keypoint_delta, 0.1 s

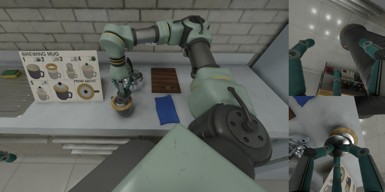R -100 402 396, 0 100 0, -82 1 -57, 19, tips 0 -17 146, 16 9 146, -15 9 146. L -383 323 22, 0 100 0, 64 0 77, 117, tips 0 67 147, 57 -33 147, -57 -33 147. Base. Head -44 48. Camera 575, 0 75 66, 100 0 0

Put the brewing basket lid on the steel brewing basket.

R481500484487500492513500508t500507497i492495496m509495496 L499500499503500505498501498t500500500i500500500m500500500 B500500500
